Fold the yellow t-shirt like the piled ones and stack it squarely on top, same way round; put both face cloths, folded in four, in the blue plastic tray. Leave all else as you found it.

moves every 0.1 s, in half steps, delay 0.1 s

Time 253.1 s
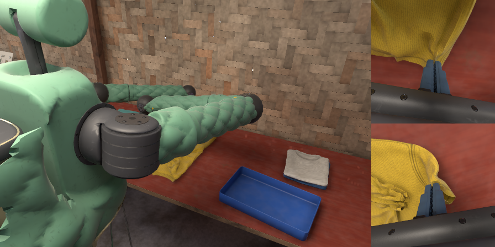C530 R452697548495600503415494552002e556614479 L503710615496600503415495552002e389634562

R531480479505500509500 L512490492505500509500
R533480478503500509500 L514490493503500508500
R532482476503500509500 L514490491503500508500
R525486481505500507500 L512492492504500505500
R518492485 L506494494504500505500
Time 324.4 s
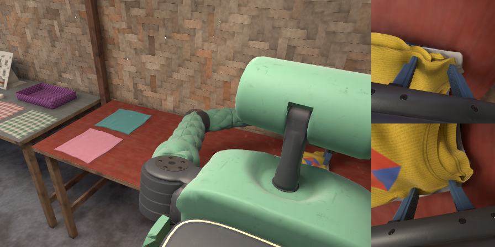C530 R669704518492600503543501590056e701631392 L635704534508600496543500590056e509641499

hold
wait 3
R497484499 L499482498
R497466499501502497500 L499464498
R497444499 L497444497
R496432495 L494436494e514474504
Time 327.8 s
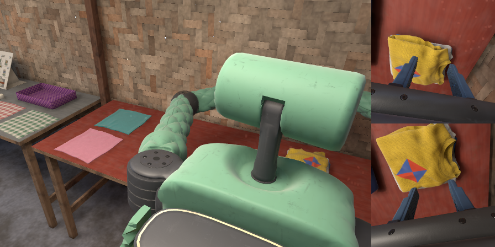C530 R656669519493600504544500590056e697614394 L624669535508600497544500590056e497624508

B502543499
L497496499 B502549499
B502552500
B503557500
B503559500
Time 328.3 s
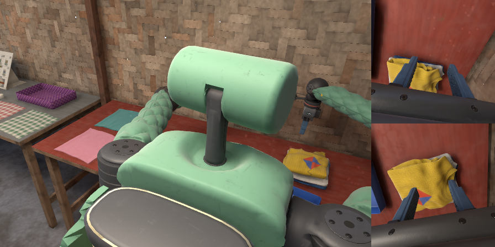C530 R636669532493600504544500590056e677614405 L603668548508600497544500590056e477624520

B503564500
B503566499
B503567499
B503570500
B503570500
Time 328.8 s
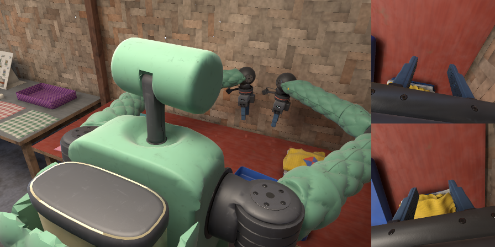C530 R607669549493600504545500589056e648614422 L574669565508600497544500590056e449624537

B503571499
B503570499
B503569500
B503569500
B503569499
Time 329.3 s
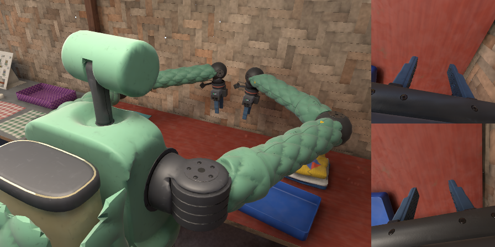C530 R576669568493600504545500589056e617614441 L543669584508600497544500590056e418624556

B503565499
B503562500
B503561500
B502556499
B502554499
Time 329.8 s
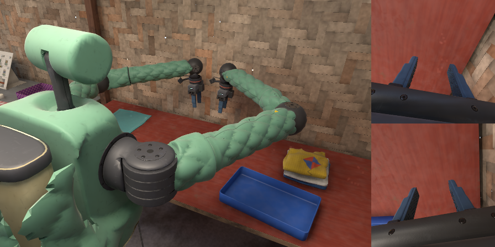C530 R547669585493600504545500589056e588614458 L514669602508600497544500590056e389624574

B502549500
B502545500
B502540499
B502534499
B501530500
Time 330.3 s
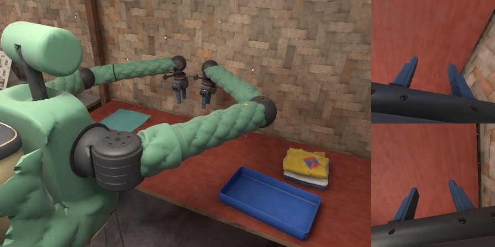C530 R527669597493600504545500589056e567614471 L494669614508600496545500590056e368624587

B501524500
B501518500
B501512500
B500506500
hold
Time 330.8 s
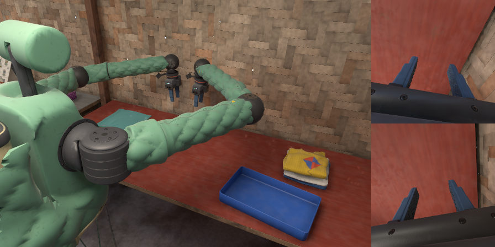C530 R519669603493600504545500589056e557614477 L486668619508600496545500590056e358624593

hold
hold
hold
hold
R479498505500500500484 L477500506500500500484
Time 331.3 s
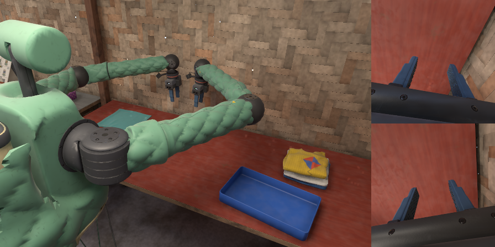C530 R519669603493600504545500589056e556614477 L486668619508600497544500590056e358624594

R457500511 L454500514
R433504519499500498500 L429502522
R420504526 L414504528
R412506528 L409508531501500502500e439510502
R414506528 L409508531e441504501
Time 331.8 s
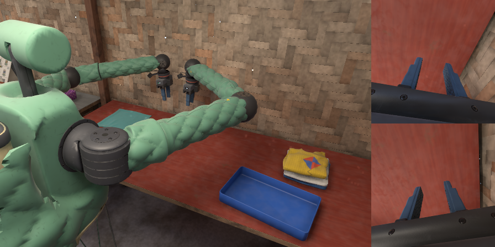C530 R505670607493600504545500589040e551615484 L471670625508600497544499590040e346625595

R416506527499500498500 L411506529501502502500e441506499
R416506527 L411506529e437510496
R414504528 L411506531e441510495
R416506525 L411504531501500502500e445508494
R416506525 L411504529e447508493
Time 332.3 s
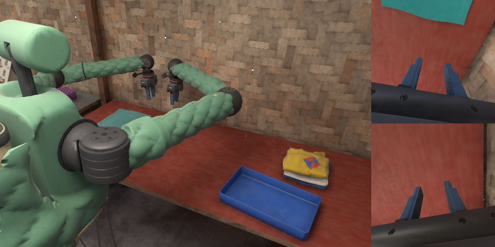C530 R482672615494600503545500589040e540615496 L447673633507600497545499589040e325625594

R418506526499502498500 L412504528501500502500e446506491
R418506526 L411506531e448504490
R416504527 L411504531501500502500
R418504526 L412504528
R416506525 L411506529501500502500
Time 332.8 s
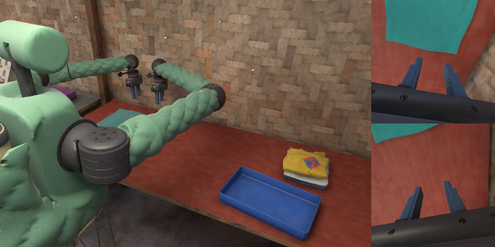C530 R460675623495600502546500589040e526616509 L424675642506600498545499589040e307625591

R416506525499500498500 L411506529
R418504526 L414506528501502502500
R418504526 L415506529e461502486
R418506526 L411504531501500502500e461496486
R417504524 L412502528501500502500
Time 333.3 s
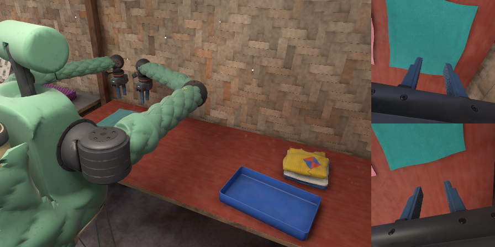C530 R438677631496600502546500589040e509617520 L400677651505600498546500589040e290625586

R421504523499500498500 L416504527501500502500
R437502520 L433502521501500502500
R456500513 L452502514
R480498505 L479500505
R497498497
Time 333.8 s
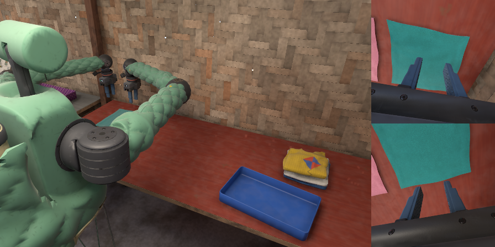C530 R421679637497600501546501589040e492618528 L382679657504600498546500589040e279625581

L503494497
hold
R499498498 L499500496
R500514494 L499516492
R504536488500498500500 L502536487501498502500
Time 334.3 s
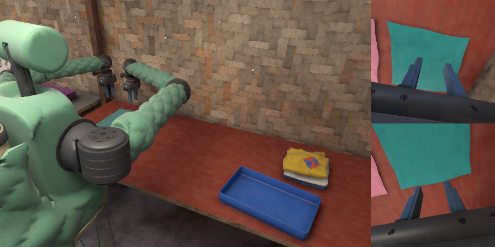C530 R421679637497600501546500589040e491618528 L382680657503600498546500589040e278625581

R509560484 L502558482
R512574485502498499500 L504572480501496502500e508528499
R508582487502496499500 L502582480e508528499
R504582488 L501582485502496499500
R501584491500498500500 L499582492
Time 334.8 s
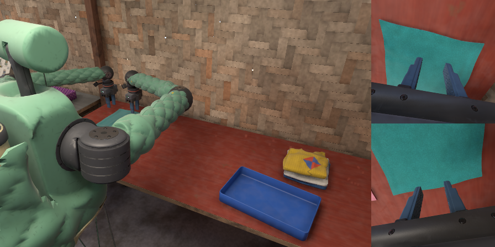C530 R423698634497600502544500590040e494626526 L382698653502600499544500590040e278629580

R501576496500498500500 L501576496
R501562496 L501562497501500502500
R503542497 L501542497
R501518497 L501518496
L501502496
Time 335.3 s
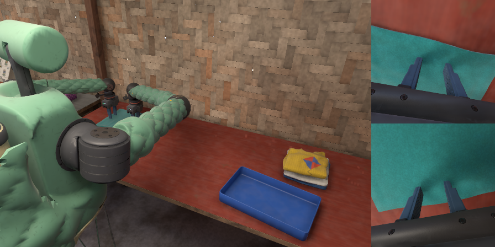C530 R423715633497600501543500590040e491636526 L382715652502600499543500590040e279637580

hold
hold
hold
hold
R501498497
R503498497 L502496499
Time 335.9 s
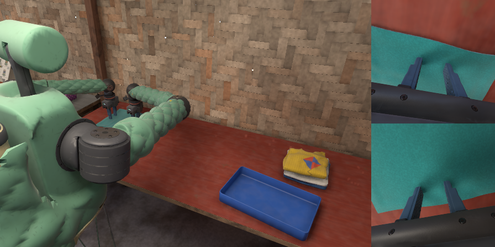C530 R423715633497600501543500590040e491637526 L382715652502600499543500590040e279637580

hold
R501496497
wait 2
R501498497
R501500497 L501500497
R501502497 L501502497
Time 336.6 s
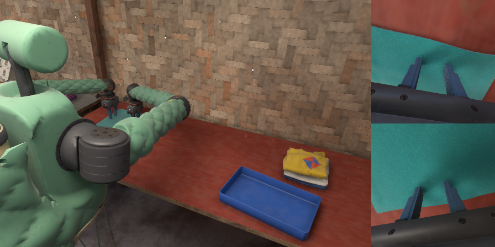C530 R423715633497600501543500590040e491637526 L382715653502600499543500590040e280637580

R501502497 L501502496
R501502497 L499502496
R499504496 L499502498
L501502497
R501502497 L501504497
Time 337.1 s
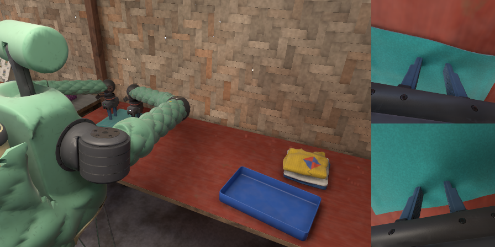C530 R423716633497600501543500590040e491638526 L382716652502600499543500590040e280638580

hold
hold
R499504498500500500494 L501502497500500500494
hold
hold
R501502496
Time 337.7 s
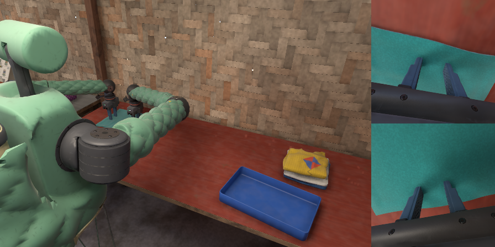C530 R423717634498600501543500590034e490638526 L382717652502600499543500590034e280638580

R501502496500500500494 L499502498500500500494
hold
hold
hold
R501502496500500500494 L499500498500500500494
hold
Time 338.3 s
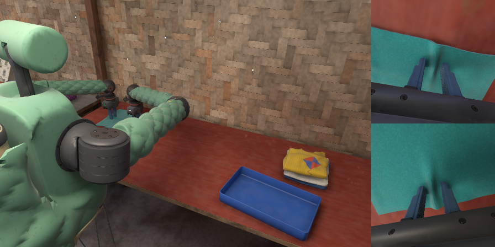C530 R423717633498600501543500590029e490638526 L382717652502600499543500590029e280638580

L501502496
R501504496
R501504496500500500494 L499502498500500500494
R501502496
hold
hold
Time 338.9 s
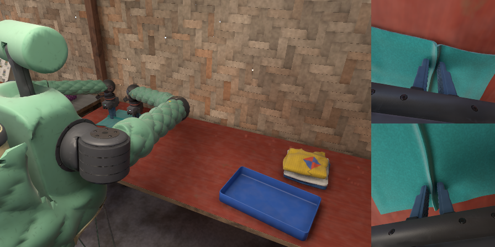C530 R423717633498600501543500590017e490638526 L382717653502600499543500590017e280638580

R501504497500500500494 L501502496500500500494
hold
hold
R501502496 L499502498
R501502496500500500496 L499502498500500500496
hold
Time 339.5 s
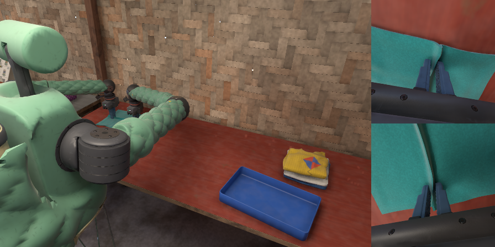C530 R423716633498600501543500590012e490638526 L382717653502600499543500590012e280638580

hold
R501504497
L501502496
hold
R501502497
hold
hold
hold
hold
hold
hold
R501504496
hold
R501502497
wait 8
R501504496
hold
hold
R501502496
hold
hold
hold
hold
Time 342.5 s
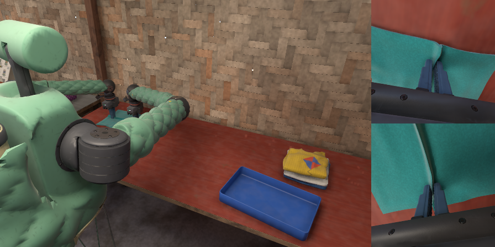C530 R423717634498600501543500590007e490638526 L382717653502600499543500590007e280638580

hold
R501504497
hold
R501502496
hold
L501504496
hold
L501502496
hold
R501504497
hold
hold
R501502496
hold
hold
R501504496
hold
hold
R501502497
hold
hold
R501504496
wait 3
R501502496
hold
hold
R501490496 L501490496
R501476496 L501476496
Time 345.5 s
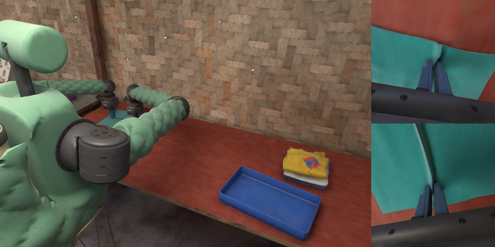C530 R423716633498600501543500590007e490638526 L382716652502600499543500590007e280638580

R501458496 L501458496
R500446494 L501446496500498500500
R500452494500498500500 L501452496
R498466494 L501464496
R499482496
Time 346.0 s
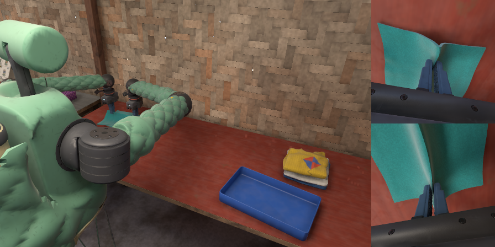C530 R423707633498600501542500591006e493633526 L382707652502600499542500591006e278635579

hold
L499498498
R501498497
hold
hold
L501494497
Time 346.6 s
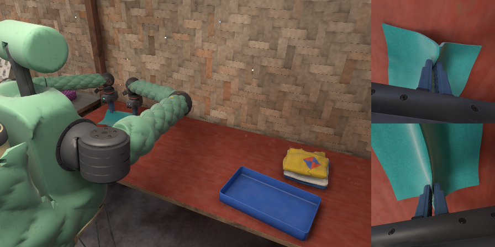C530 R423706633498600501542500591006e493632526 L382706652502600499542500591006e278635579

R501496496
hold
hold
L501496496
hold
R501488497 L499488496
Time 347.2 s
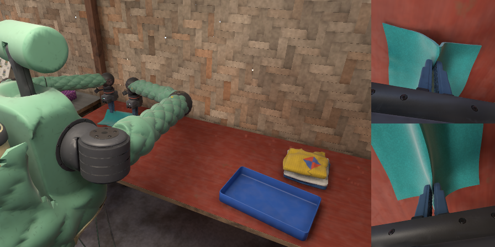C530 R423706633498600501542500591006e493632526 L383706652502600499542500591006e278634579

R501474497 L499474498
R501456497 L501456497
R501442497503500501500 L501442497
R503430497 L504430499500502500500e511480509
R508426497500502500500 L506426498e514478510
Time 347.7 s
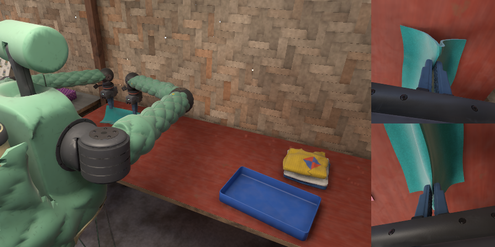C530 R423696633497600502542499591006e495628526 L382696652502600499542500591006e277632579

R515430499 L515430499500502500500e527484516
R523438500500504500500 L525436504e534488518
R532452500 L534450505500504500500
R536470500500504500500 L539470503
R542484498 L546486503501504502500
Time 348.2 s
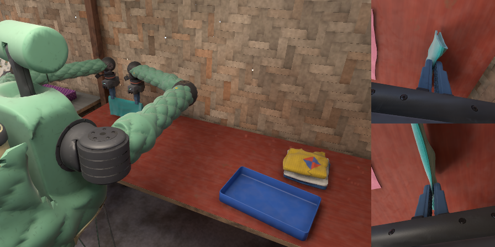C530 R429681633497600502544499590006e499619525 L388681653503600499545500589006e281626582

R548490498500504500500 L550490504
R554492498 L558490501502504499500
R560492496500502500500 L562492502
R571492497500504500500 L570494501500504500500
R575494497 L577494501
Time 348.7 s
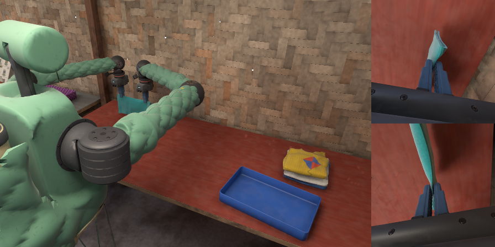C530 R443680634498600502547500588006e506618522 L403680655502600499547500588006e292627587

R569496497500504500500 L572494500502502499500e577506522
R554496496 L557494499502502499500e565502518
R534496495 L534494499
R513496495 L514496497
hold
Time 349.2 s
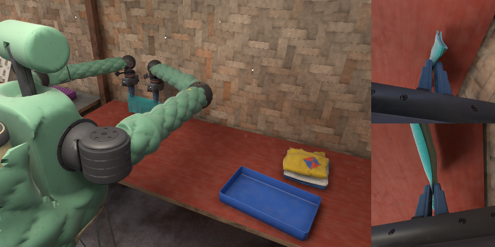C530 R457680633497600502549500587006e513618517 L417680655502600499549500587006e306627591

R499496498 L499496498
hold
hold
hold
hold
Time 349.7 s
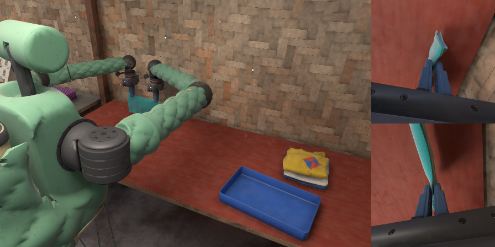C530 R457679634498600502549500587006e514618517 L417680655502600499549500587006e307627591

hold
hold
hold
hold
hold
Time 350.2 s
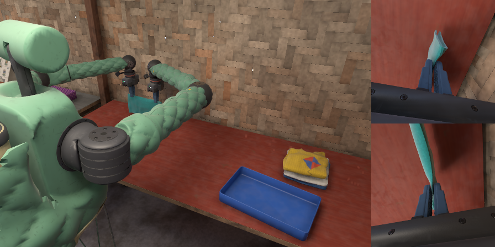C530 R457679634498600502549500587006e513618517 L417679655502600499549500587006e306627591

hold
hold
hold
hold
hold
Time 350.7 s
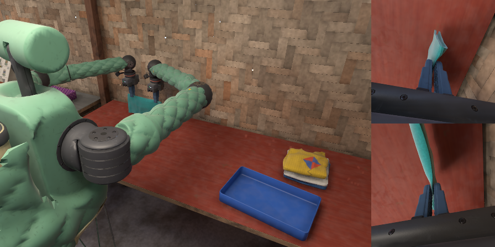C530 R457679634498600502549500587006e513618517 L417679655502600499549500587006e306627591

hold
hold
hold
hold
hold
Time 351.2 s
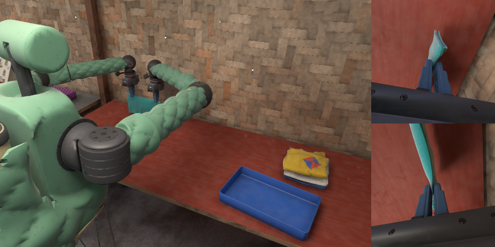C530 R457679634498600502549500587006e513618517 L417679655502600499549500587006e306627591

hold
hold
hold
R500506494504500499500 L500506494504500499500
R496518489509500495500 L499516490507500495500
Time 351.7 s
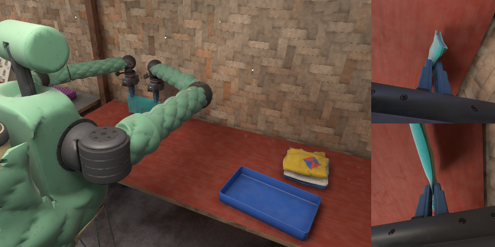C530 R457680634498600502549499587006e513618517 L417680655502600499549499587006e306627591

R494526483513500494500 L495526485512502492500
R491528480516500490500 L492528482516502490500
R489524474518502490500 L487526475518500490500
R483520468519500489500 L485518469519498489500
R484516465520500491495 L482516466519500489500
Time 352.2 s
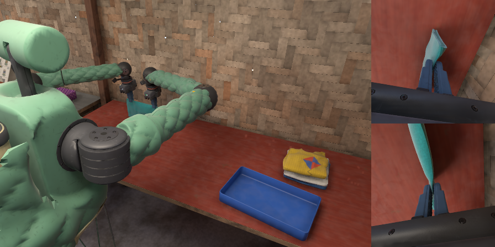C530 R454687629505599515549484586006e519619514 L415687651510599512548485586006e297631588

R481518464518500492500 L484516465519500489500
R484518467516500492500 L484520467516500490500
R484524467514500491500 L484524467514500493495
R483524470512500492500 L484522467513500494500e469508485
R485524469513500494500 L484522467513500494500e471512485
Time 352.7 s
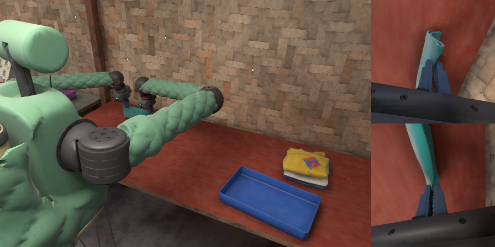C530 R449693621513595530547468582004e525620510 L411693643518595527546468582005e284634582

R484524467514500493500 L483522470512500492500e471516483
R485524469514502493500 L485524469512500492500e475520483
R485528469512502492500 L483528470513500494500e475518483
R486528471513500494500 L486528471513500494500e480516486
R486528473513500494500 L486528473513500494500
